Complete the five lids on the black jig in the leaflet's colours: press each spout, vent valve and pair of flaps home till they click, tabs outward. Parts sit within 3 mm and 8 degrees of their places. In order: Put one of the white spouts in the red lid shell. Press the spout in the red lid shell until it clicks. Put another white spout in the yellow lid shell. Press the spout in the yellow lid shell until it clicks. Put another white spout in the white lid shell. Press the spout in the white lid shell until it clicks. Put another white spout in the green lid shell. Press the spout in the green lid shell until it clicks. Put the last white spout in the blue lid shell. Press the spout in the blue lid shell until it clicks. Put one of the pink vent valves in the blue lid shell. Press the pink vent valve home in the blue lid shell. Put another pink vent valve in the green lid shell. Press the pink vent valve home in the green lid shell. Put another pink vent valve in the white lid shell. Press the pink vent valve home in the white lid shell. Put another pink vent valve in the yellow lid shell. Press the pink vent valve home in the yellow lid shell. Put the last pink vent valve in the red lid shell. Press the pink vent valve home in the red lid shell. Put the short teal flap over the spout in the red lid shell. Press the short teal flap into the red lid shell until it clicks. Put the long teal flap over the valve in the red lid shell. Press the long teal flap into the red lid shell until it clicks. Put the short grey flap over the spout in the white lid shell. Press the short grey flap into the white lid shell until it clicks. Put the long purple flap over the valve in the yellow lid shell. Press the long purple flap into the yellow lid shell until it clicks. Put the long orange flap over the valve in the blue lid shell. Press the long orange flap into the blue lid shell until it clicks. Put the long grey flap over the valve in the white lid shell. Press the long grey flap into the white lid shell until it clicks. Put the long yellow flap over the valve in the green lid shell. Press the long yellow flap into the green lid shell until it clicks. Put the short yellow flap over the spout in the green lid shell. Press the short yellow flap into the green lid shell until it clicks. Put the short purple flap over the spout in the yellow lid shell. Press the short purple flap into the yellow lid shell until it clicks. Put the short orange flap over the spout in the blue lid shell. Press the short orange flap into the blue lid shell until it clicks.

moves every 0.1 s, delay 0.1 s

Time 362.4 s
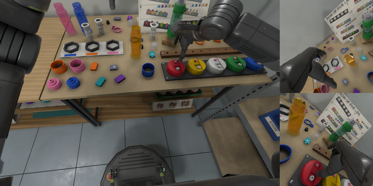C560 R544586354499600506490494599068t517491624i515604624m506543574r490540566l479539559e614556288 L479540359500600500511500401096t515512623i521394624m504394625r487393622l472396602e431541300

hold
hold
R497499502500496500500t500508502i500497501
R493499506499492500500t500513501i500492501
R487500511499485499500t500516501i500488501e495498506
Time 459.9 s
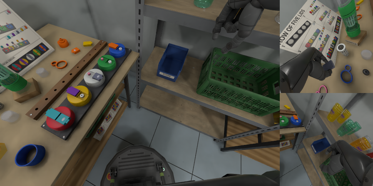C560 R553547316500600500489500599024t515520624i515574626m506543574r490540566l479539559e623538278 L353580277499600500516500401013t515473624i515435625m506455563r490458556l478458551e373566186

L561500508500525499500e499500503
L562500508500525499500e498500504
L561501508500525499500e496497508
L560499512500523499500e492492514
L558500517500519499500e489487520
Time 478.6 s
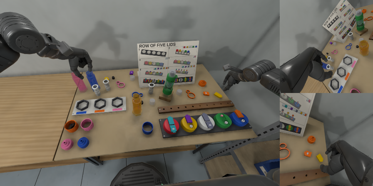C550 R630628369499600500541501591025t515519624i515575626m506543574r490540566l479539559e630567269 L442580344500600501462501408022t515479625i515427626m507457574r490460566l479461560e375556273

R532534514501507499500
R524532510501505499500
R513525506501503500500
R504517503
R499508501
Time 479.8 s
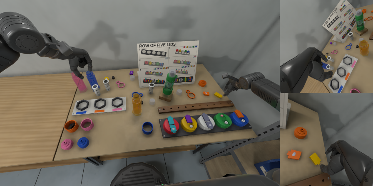C550 R641644373500600500548500588025t515519624i515575626m506543574r490540566l479539559e626574276 L442579344500600500462500408022t515479625i515427626m507457574r490460566l479461560e375556273

hold
R498497500
hold
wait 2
R496504501
R492510503
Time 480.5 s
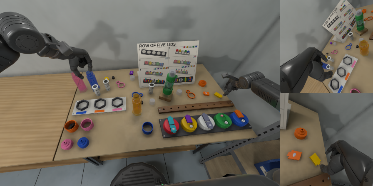C550 R640644374500600500548500588025t515519624i515575626m506543574r490540566l479539559e625575276 L442579344500600500462500408022t515479625i515427626m507457574r490460566l479461560e375556273

R488517505499499499500
R488520505
R492519503500499500500
R497514500
R499507498
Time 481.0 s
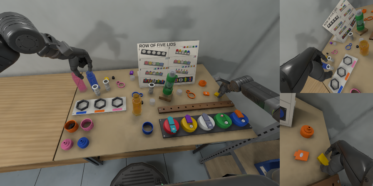C550 R637653376500600500547500588025t515519624i515575626m506543574r490540566l479539559e622580279 L442580344500600500462500408022t515479625i515427626m507457574r490460566l479461560e375556273

hold
hold
R500499499t500503500i500495500
Rt500505500i500493500
Rt500505500
Rt500505500i500493499
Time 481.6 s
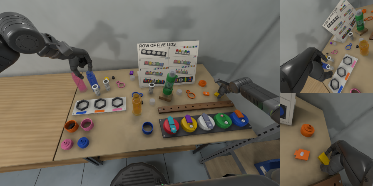C550 R637654376500600500547500588020t515522624i515572626m506543574r490540566l479539559e622580280 L442580344500600500462500408022t515479625i515427626m507457574r490460566l479461560e375556273

R499499499t500504500i500492499
Rt500504500
Rt500502499i500497499
Rt501508498i501493498m500500498r500500499l500500499
Rt501513497i502488497m500500497r500500497l501500497
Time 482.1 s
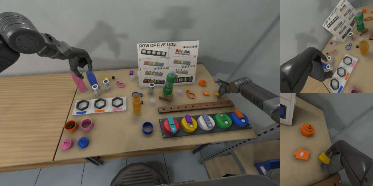C550 R636654376500600500547500588015t515525624i515567625m506543574r490540566l479539559e621580280 L442580344500600500462500408022t515479625i515427626m507457574r490460566l479461560e375556273

Rt501514496i502487496m500500497
Rt501514496i502486496m500500497r500500497l501501497
Rm500500497r500500497l501500498
Rt502514497m500500497l500500498
Rm500500497r500500497l500500498
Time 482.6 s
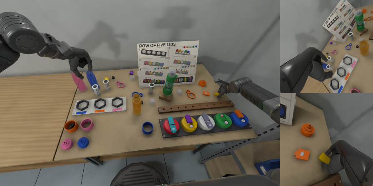C550 R636654376500600500547500588013t514527624i515566625m507544569r490540561l479540555e621580280 L442579344500600500462500408022t515479625i515427626m507457574r490460566l479461560e375556273

hold
Rm500500497r500501497l500501498
hold
Rm500500497l500501498
R500499499m500501498r499501498
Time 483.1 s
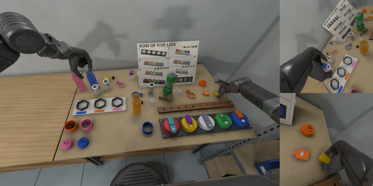C550 R636654376500600500547500588013t515527624i515566625m507544565r490541557l479541552e621580280 L442579344500600500462500408022t515479625i515427626m507457574r490460566l479461560e375556273

hold
hold
R499491499
R499481499
R500464499500499499500
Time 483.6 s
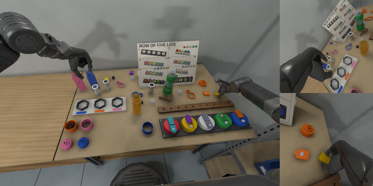C550 R637651376500600500547500588013t515527624i515566625m507545563r490542556l478541551e622579279 L442580344500600500462500408022t515479625i515427626m507457574r490460566l479461560e375556273

R497455497500497500500
R491462488500488500500
R484479479500479500500
R481491474500473500500
R480496474500472500500
